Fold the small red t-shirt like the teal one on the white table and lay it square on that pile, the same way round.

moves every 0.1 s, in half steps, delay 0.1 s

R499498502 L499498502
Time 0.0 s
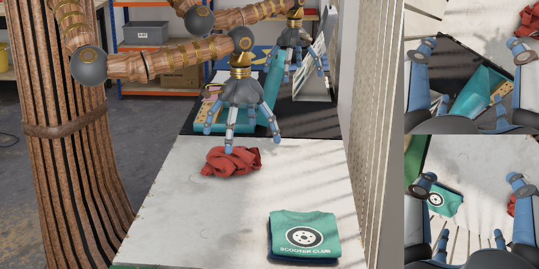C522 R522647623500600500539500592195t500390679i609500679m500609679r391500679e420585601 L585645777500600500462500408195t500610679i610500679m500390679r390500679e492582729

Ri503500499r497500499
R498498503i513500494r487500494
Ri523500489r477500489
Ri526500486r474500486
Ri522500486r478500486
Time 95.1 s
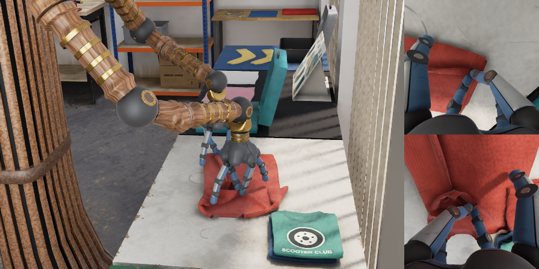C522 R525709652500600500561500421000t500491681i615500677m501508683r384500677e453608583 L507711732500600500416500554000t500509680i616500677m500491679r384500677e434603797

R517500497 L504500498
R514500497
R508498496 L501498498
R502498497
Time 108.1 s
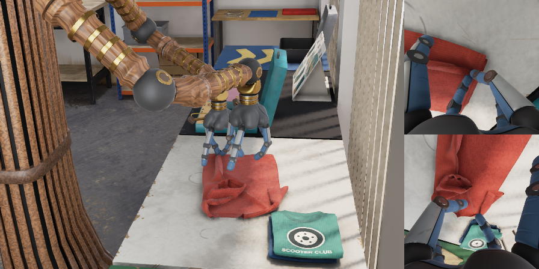C522 R531679656500600500588500453034t500473679i646500657m499527679r354500657e463596577 L509711733500600500416500554000t500509680i616500677m500490679r384500677e435603797

R480516508500522500500t500511495i494500505m500485493r504500503
R476522510500528500500t500502499i500500501m500497499r501500500
R474524514500532500500t500507497i496500503m500489495r502500501
R474524514500532500500t500494503i503500497m500507504r497500497e484520516
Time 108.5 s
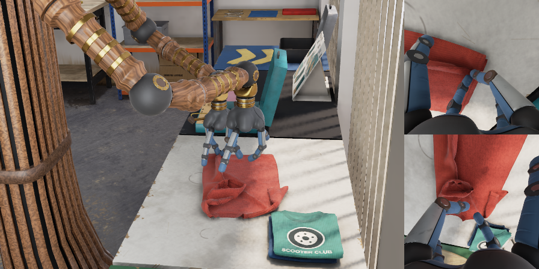C522 R527683658500600500578500437019t500480676i643500660m500519675r357500660e459601579 L509711733500600500416500554000t500509680i616500677m500490679r384500677e435603797

R474524514500532500500t500502499i500500501m500497499r501500501e486520514
R475526512498532499500t500494503i504500497m500508504r498500498e482522517
R474526514500532500500e479524517
R475524512501532498500e479522517
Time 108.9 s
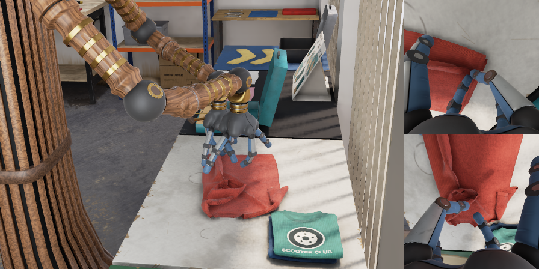C522 R522689661500600500560500420023t500478677i645500658m500521677r356500658e455606582 L509711733500600500416500554000t500509680i616500677m500490679r384500677e435603797

R474524514501532498500
R475524512500532500500m500501501r499500500
R475524512498532499500
R475526512498530499500
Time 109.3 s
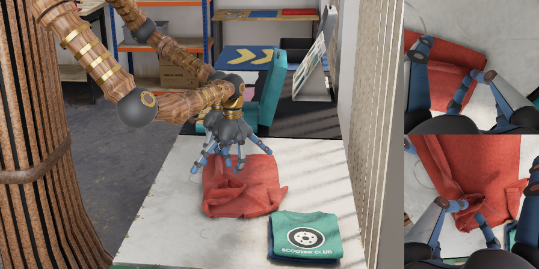C522 R517695664499600500538500408030t500475679i646500657m500525679r353500657e449612586 L509711733500600500416500554000t500509680i616500677m500490679r384500677e435603796

R479536510500520500500
R487546505e493508514
R491540503e501502510
R494530501501500498500e501502510
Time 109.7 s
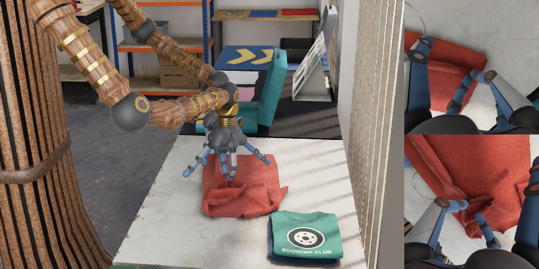C522 R513703666499600500527500404030t500475679i646500657m500525679r354500657e446614589 L509711733500600500416500554000t500509680i616500677m500490679r384500677e435603796

R496524499e499502509
R497520498
R498516499
R498512499
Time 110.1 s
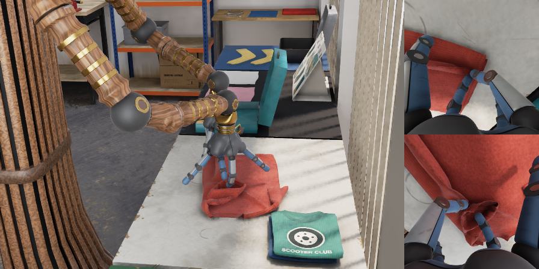C522 R513709667500600500527500404030t500475679i646500657m500525679r354500657e445615591 L509711733500600500416500554000t500509680i616500677m500490679r384500677e435603796

hold
R498502499
hold
hold
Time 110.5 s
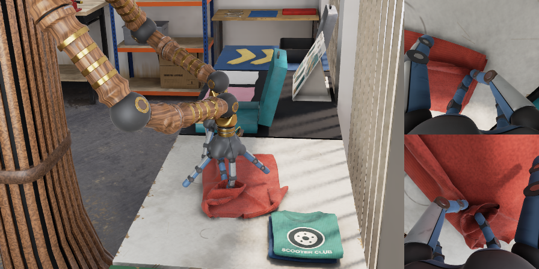C522 R513710667500600500527500404030t500475679i646500657m500525679r354500657e445615591 L509711733500600500416500554000t500509680i616500677m500490679r384500677e435603796

hold
Rt500505500m500495500
hold
Rt500505500m500494500
Rt500505500m500494500
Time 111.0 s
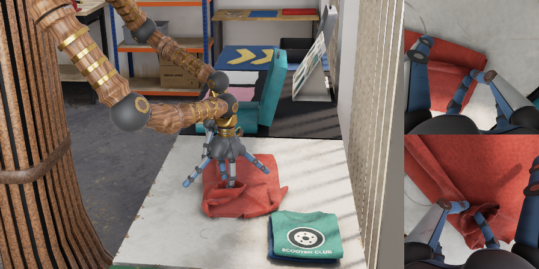C522 R513710667500600500527500404021t500480679i646500657m500521679r354500657e445615591 L509711733500600500416500554000t500509680i616500677m500490679r384500677e435603796

Rt500505500m500494500
Rt500505500m500494499
Rt500505500m500494499
Rt500505500m500494500
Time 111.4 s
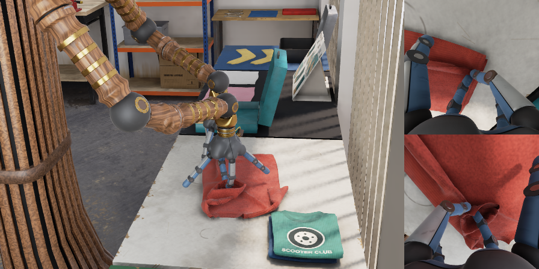C522 R513710667500600500527500404009t500486679i646500657m500514679r354500657e445615591 L509711733500600500416500554000t500509680i616500677m500490679r384500677e435603796

Rt500505500m500495500
Rt500505500m500495500
Rt500505500m500493501
Rt500506499m500493501
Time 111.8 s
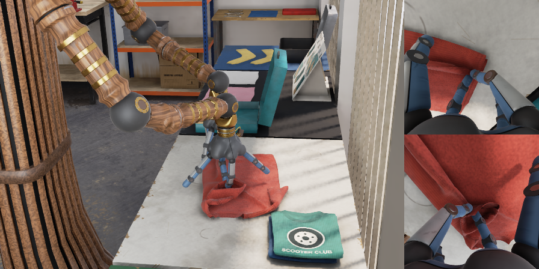C522 R513710667500600500527500404001t500490680i646500657m500510681r354500657e445615591 L509711733500600500416500554000t500509680i616500677m500490679r384500677e435603796

Rt500508500m500491499
hold
Rt500517490i497500503m500473486r502500502
Rt500528479i494500505m500453469r506500505
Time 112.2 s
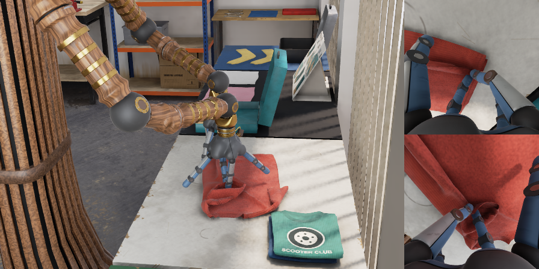C522 R513710667500600500527500404000t500492682i646500657m500511684r354500658e445615591 L509711733500600500416500554000t500509680i616500677m500490679r384500677e435603796

Rt500536470i492500506m500442454r509500508
Rt500538471i492500506r509500507
Rt500538471i492500506r508500506
Ri492500506m500446456r508500506
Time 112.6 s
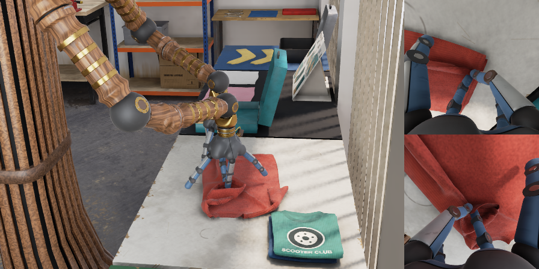C522 R513710667500600500527500404000t500490682i637500665m500507683r364500666e445615591 L509711733500600500416500554000t500509680i616500677m500490679r384500677e435603796

Ri492500505r508500505
Ri492500505r508500505
Ri492500505r506500504
Ri492500505r507500504
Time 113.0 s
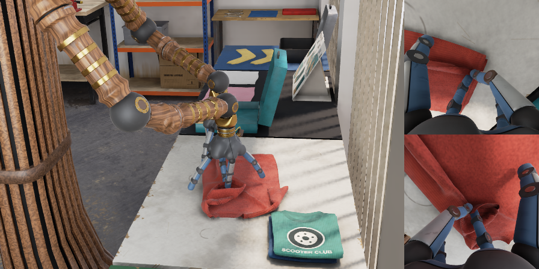C522 R513710667500600500527500404000t500490682i627500671m500507683r373500672e445615591 L509711733500600500416500554000t500509680i616500677m500490679r384500677e435603796

Ri491500505
Rr503500501
Rr503500501
Ri497500501r503500501
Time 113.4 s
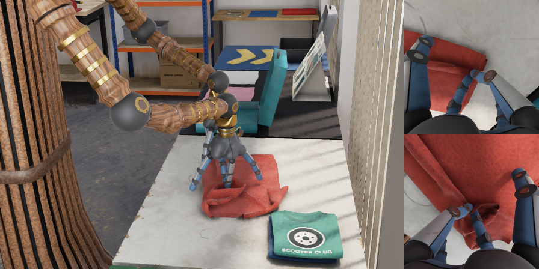C522 R513710667500600500527500404000t500490682i617500676m500507683r380500675e445615591 L509711733500600500416500554000t500509680i616500677m500490679r384500677e435603796

Rr504500502
Ri497500501r505500502
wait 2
R499496502
R503496507
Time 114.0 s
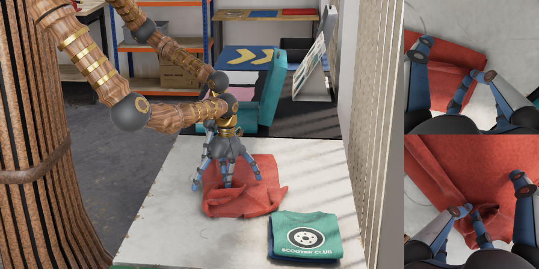C522 R513710667500600500527500404000t500490682i615500677m500507683r385500677e445615591 L509711733500600500416500554000t500509680i616500677m500490679r384500677e435603796

R507494512
R507492514
R508492517
R508494517
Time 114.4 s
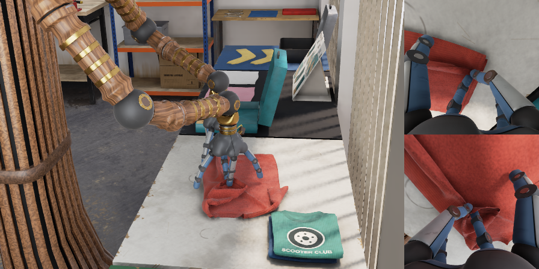C522 R515709671500600500527500404000t500490682i615500677m500507683r385500677e448614594 L509711733500600500416500554000t500509680i616500677m500490679r384500677e435603796

R509498516
R509502516
R510504514
R510506514
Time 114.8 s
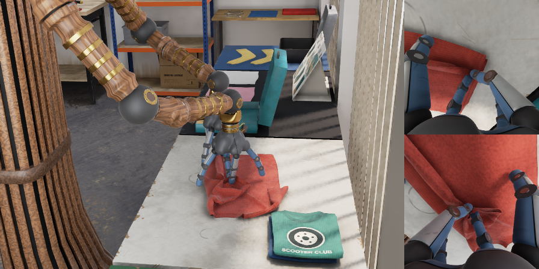C522 R517710674500600500527500404000t500490682i615500677m500507683r385500677e451612598 L509711733500600500416500554000t500509680i616500677m500490679r384500677e435603796

R507504512
R504502508
R501500503
hold
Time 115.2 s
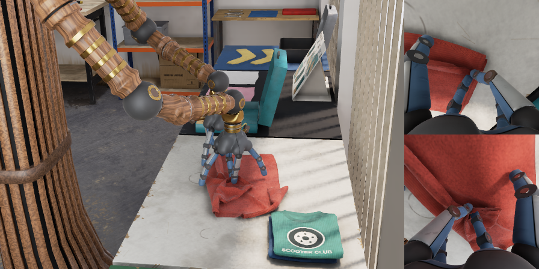C522 R519711677500600500527500404000t500490682i615500677m500507683r385500677e453611601 L509711733500600500416500554000t500509680i616500677m500490679r384500677e435603796

hold
hold
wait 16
R497498498
R493494496e505496496
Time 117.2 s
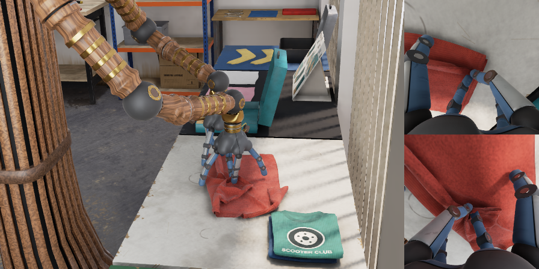C522 R519711676500600500527500404000t500490682i615500677m500507683r385500677e453611601 L509711733500600500416500554000t500509680i616500677m500490679r384500677e435603796

R488492492e502498489
R485486487
R480484487
R480482484
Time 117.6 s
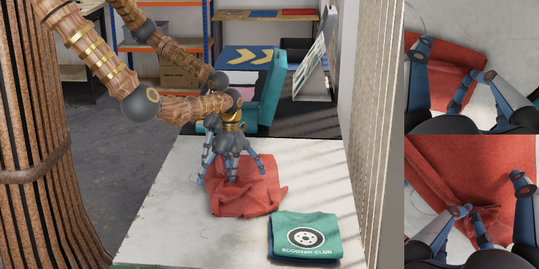C522 R516708675500600501527500404000t500490682i615500677m500507683r385500677e451612597 L509711733500600500416500554000t500509680i616500677m500490679r384500677e435603796

R478482483
R480482484
R478484485
R476488486
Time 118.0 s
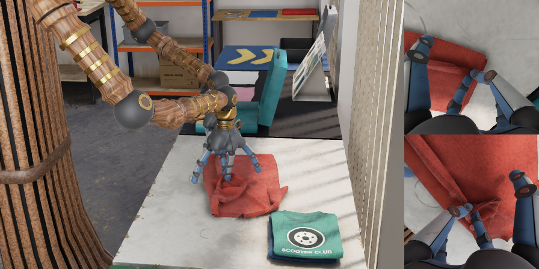C522 R512705671500600501527501404000t500490682i615500677m500507683r385500677e446615592 L509711733500600500416500554000t500509680i616500677m500490679r384500677e435603796

R473490487
R473490487
R473490487
R473492487e488504485
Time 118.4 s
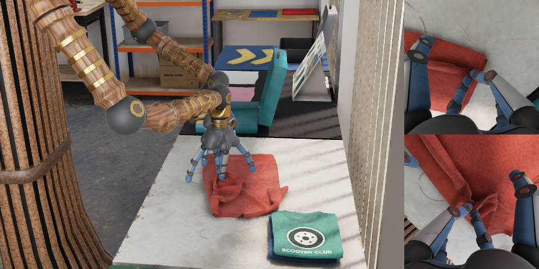C522 R507703669500600501527501404000t500490682i615500677m500507683r385500677e441617588 L509711733500600500416500554000t500509680i616500677m500490679r384500677e435603796

R476494486
R491502489
R507514493
R516520494
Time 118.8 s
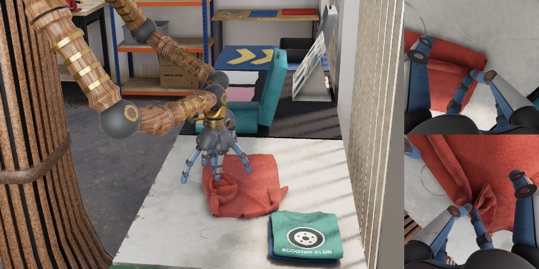C522 R505704667500600500527500404000t500490682i615500677m500507683r385500677e439618586 L509711732500600500416500554000t500509680i616500677m500490679r384500677e435603796

R518520495
R516520494
R512520496
R509516497
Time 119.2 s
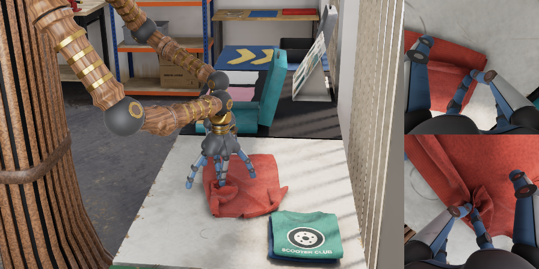C522 R509709666500600500527500404000t500490682i615500677m500507683r385500677e442617589 L509711733500600500416500554000t500509680i616500677m500490679r384500677e435603796

R507510497
R502506497
hold
hold
